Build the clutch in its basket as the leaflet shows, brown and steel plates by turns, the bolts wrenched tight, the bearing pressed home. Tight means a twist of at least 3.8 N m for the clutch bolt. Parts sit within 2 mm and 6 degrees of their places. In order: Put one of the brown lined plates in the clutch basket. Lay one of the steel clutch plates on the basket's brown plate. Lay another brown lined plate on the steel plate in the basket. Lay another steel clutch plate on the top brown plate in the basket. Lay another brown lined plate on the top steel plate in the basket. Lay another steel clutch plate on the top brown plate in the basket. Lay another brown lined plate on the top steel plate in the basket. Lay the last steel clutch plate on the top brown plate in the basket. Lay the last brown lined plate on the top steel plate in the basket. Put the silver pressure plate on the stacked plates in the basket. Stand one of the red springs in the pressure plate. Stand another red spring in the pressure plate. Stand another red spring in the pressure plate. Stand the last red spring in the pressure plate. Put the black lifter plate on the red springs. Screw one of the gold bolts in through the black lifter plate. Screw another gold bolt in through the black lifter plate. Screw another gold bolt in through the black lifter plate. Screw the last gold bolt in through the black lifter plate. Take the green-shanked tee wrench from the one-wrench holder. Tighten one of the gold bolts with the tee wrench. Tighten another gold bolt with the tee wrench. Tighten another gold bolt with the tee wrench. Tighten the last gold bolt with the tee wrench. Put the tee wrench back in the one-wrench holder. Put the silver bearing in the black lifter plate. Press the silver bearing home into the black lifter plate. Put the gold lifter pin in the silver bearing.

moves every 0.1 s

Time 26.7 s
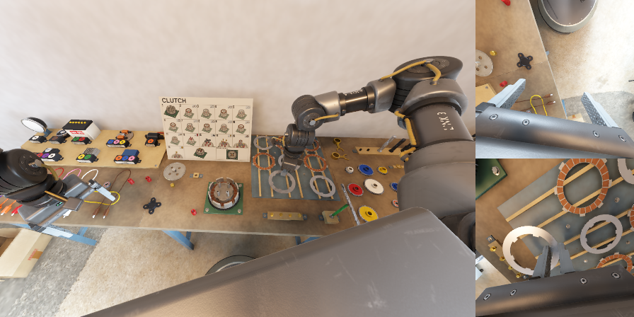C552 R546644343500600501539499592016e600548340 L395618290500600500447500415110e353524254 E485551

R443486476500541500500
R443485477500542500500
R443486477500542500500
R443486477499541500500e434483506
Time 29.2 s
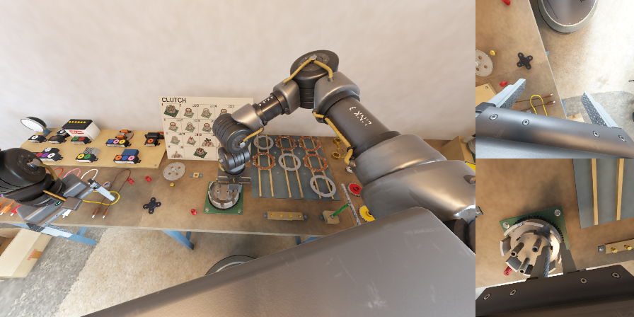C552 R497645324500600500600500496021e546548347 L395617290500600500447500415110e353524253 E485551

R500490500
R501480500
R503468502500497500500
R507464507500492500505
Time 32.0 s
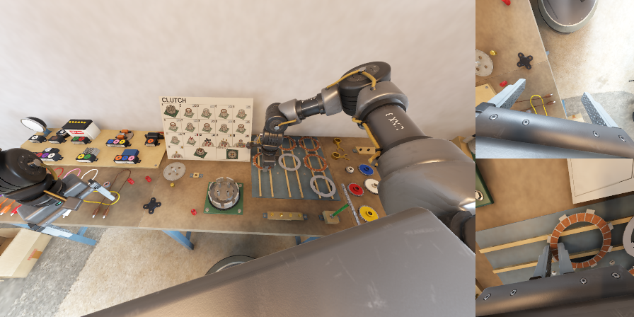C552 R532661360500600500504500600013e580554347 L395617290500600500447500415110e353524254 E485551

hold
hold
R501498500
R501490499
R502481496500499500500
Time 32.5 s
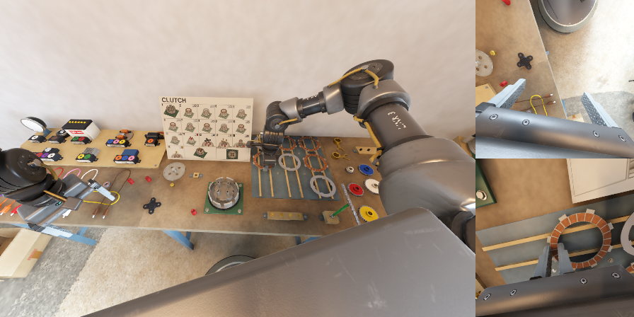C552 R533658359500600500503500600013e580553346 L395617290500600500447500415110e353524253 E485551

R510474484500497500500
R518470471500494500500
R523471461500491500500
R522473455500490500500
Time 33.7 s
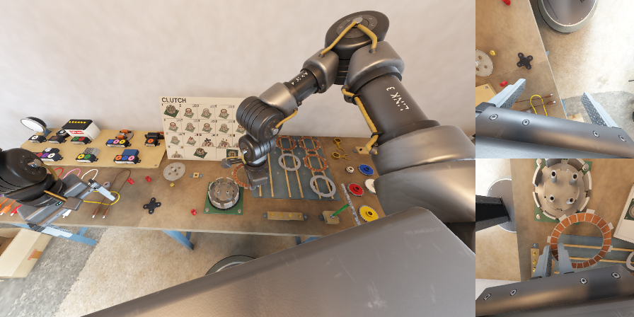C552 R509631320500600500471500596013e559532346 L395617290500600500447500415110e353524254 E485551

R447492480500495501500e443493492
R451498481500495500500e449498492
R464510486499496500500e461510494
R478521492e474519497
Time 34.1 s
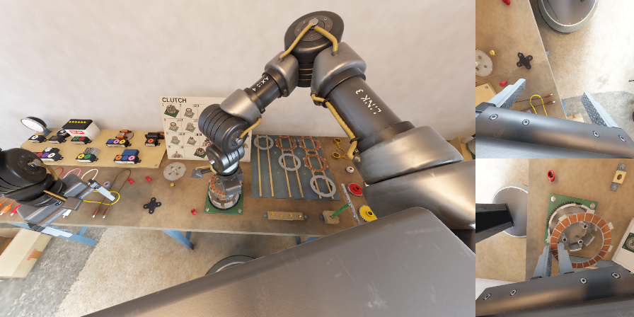C552 R492633314500600500466500594013e537532343 L395617290500600500447500415110e353524254 E485551

R491526497500499501500
R498525499
R501521500
R501517500
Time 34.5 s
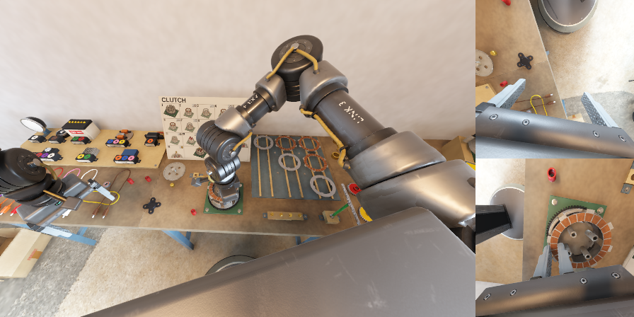C552 R490643313500600500465500594013e532541343 L395617290500600500447500415110e353524253 E485551

R500510500
hold
hold
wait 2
R501501500
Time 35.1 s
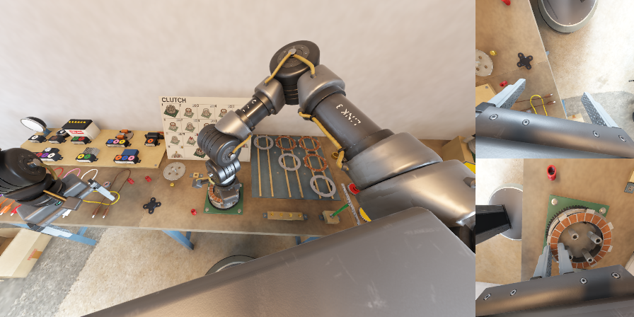C552 R490644313500600500465500594013e532543343 L395617290500600500447500415110e353524253 E485551

R501502500500501500510
R501502500500501500505
hold
hold
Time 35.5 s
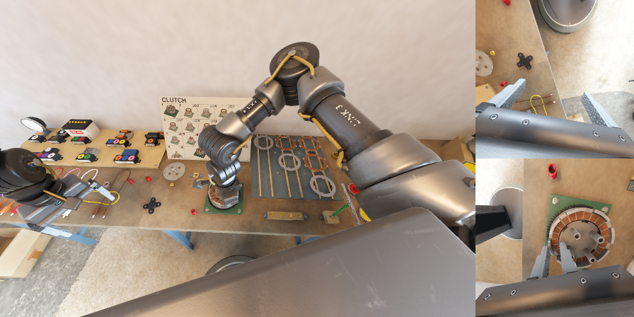C552 R490645313500600500466500594018e532544344 L395617290500600500447500415110e353524254 E485551

R500498502
R500490501
R500479501
R502466502
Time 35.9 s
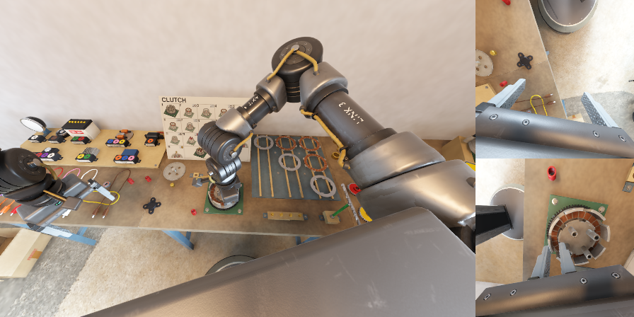C552 R490641312500600499466500594018e533541343 L395617290500600500447500415110e353524253 E485551

R506458504501500500508
R517462511501501500500
R530473518500502500500e540474502
R541491525499503500500e551489506
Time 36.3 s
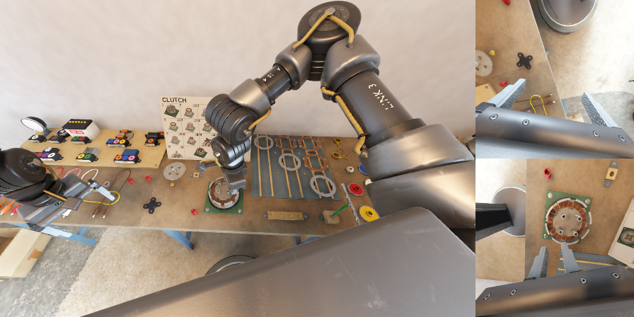C552 R498626317499600501467499595026e545528343 L395617290500600500447500415110e353524254 E485551

R547508529500504500500
R550517530500504500500
R551520530500504499500
R550520530500504499500
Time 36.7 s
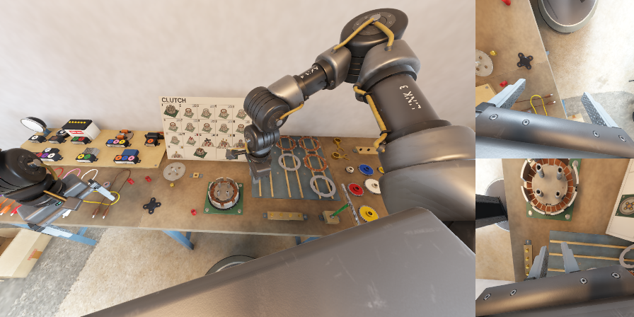C552 R518631330499600500473500596026e569533346 L395617290500600500447500415110e353524253 E485551

R549520530500504500500e554515495
R549520530500504500500e552513491
R550520530500504500500e550514488
R550520530501503500500
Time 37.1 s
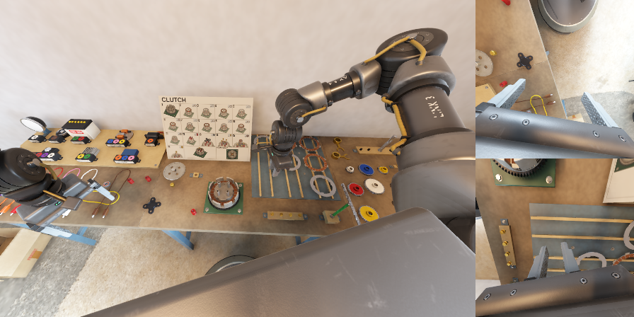C552 R539640343499600499478501598026e591539342 L395617290500600500447500415110e353524253 E485551

R550519530501503500500e543521485
R549519529501504499500e538521485
R546518528500504499500
R536515522500503500500 L500500500
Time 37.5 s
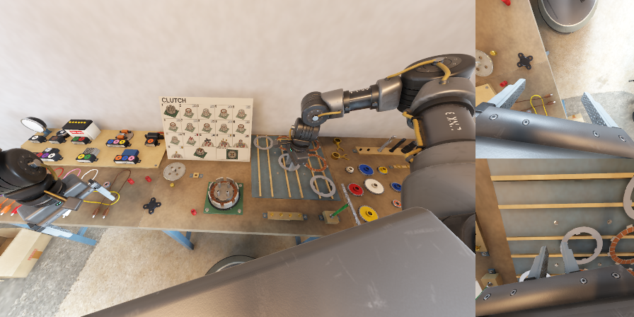C552 R560649355500600500484500599026e608547336 L395617290500600500447500415110e353524254 E485551

R523509514
R512504507501501500500
hold
hold
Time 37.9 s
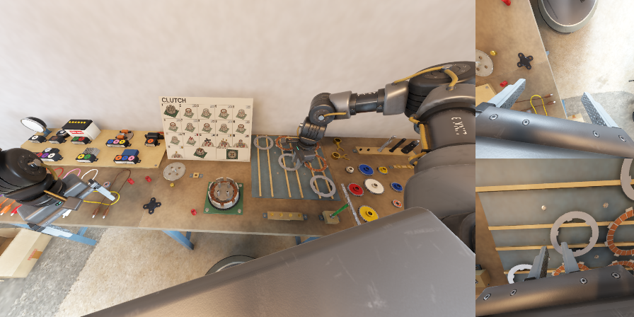C552 R566651359499600500485500599026e612549334 L395617290500600500447500415110e353524254 E485551

hold
hold
R499506500
R499512500
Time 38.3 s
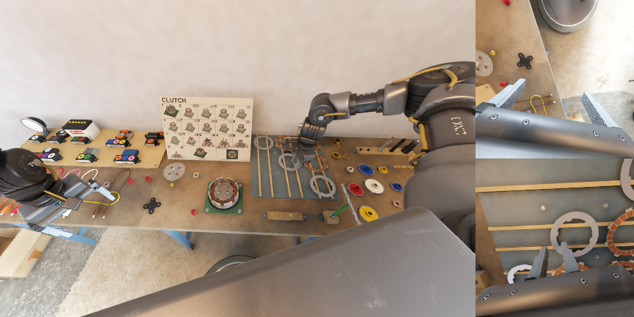C552 R566652359499600500485500599026e611549334 L395617290500600500447500415110e353524254 E485551

R500516499
R500517499e500518501
R500515500
R500512500500500500481
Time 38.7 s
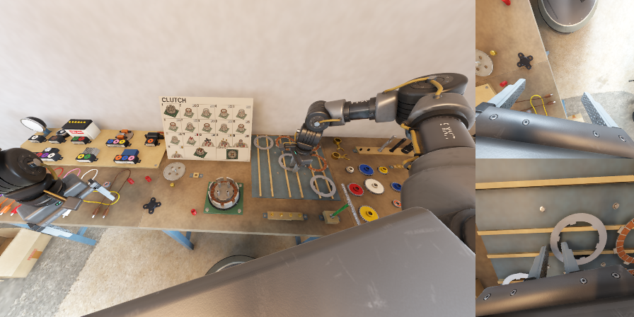C552 R566659359500600500485500599026e611555334 L395617290500600500447500415110e353524253 E485551

R500506500
hold
hold
hold
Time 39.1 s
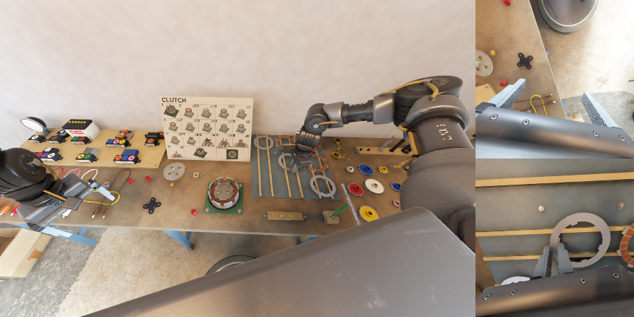C552 R566661359500600500485500599013e610556335 L395617290500600500447500415110e353524254 E485551

hold
R500498500
R499490499
R495481497
R482477489500502500500
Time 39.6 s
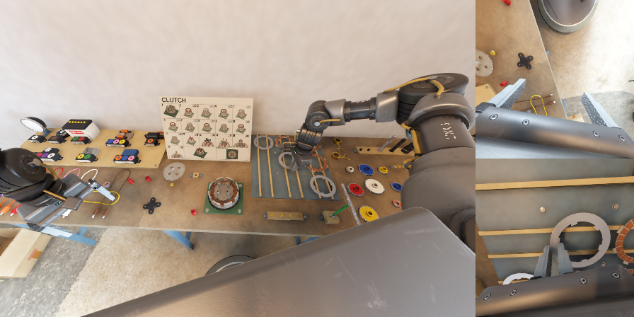C552 R565657358499600500485500599013e611554334 L395617290500600500447500415110e353524253 E485551

R467477481500504500500
R456481476500505499500
R451485473499505500500
R449487471499505500500e459493518
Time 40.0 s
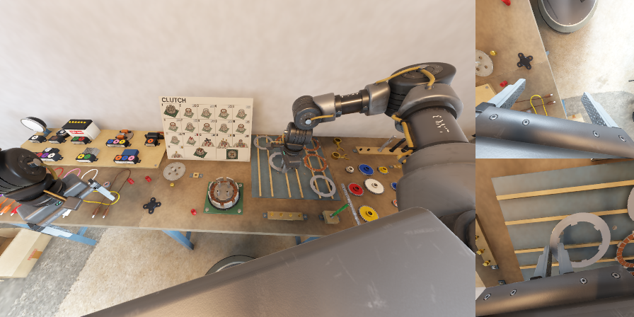C552 R548648349500600500492500600013e601551340 L395617290500600500447500415110e353524254 E485551

R450487471500505500500e455493517
R449486471500505500500e451492516
R449487471500505500500e448493514
R449487471500505500500e443493510
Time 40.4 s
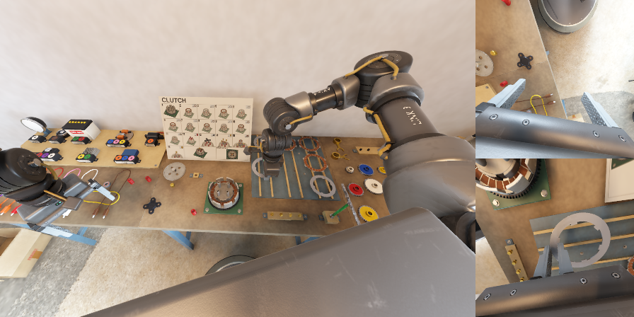C552 R526643337500600501499499600013e580548346 L395618290500600500447500415110e353524254 E485551

R449488471500506500500e442491507
R449487471499506501500e439482501
R449485471500505501500e437478496
R450487471500505500500e440485493
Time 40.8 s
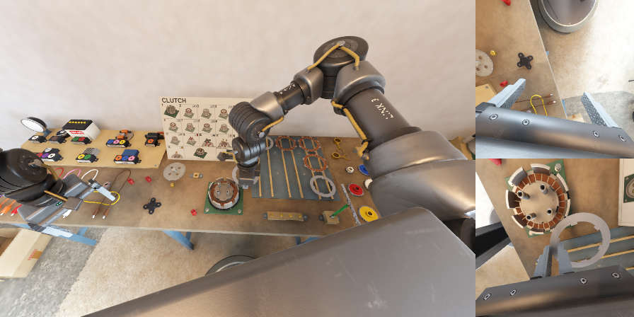C552 R504637324500600501507499600013e553541347 L395617290500600500447499415110e353524254 E485551

R451488472500505500500
R457495476500505500500
R465504481500504501500 L500500500
R480514489
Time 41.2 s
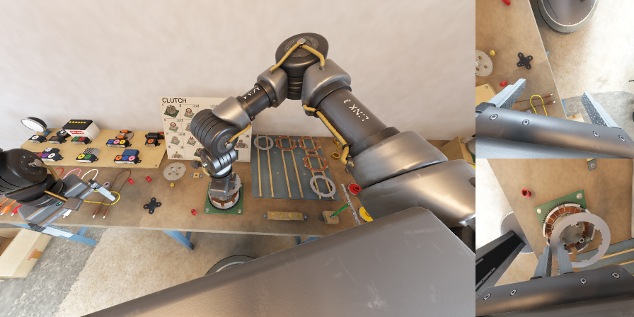C552 R486635314500600501515499599013e532541343 L395618290500600500447500415110e353524254 E485551

R493521496
R500522500500500500500
R501519500
R500511500
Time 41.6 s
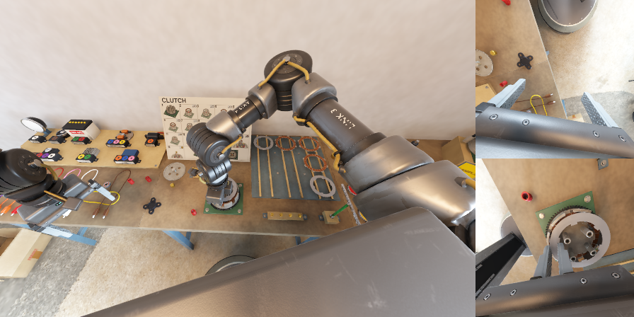C552 R484644313500600500515500599013e529548342 L395618290500600500447500415110e353524253 E485551

hold
hold
hold
hold
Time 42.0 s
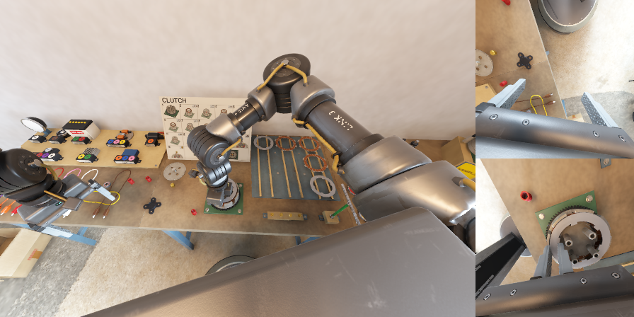C552 R484645313500600500515500599013e529549343 L395618290500600500447500415110e353524254 E485551

hold
R501501500500501500500
R501502500500501500510
R501501500500501500505
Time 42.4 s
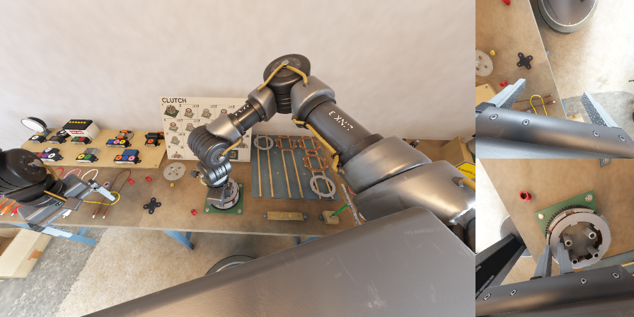C552 R484646313500600500516500599013e529549343 L395618290500600500447500415110e353524254 E485551

hold
hold
hold
hold
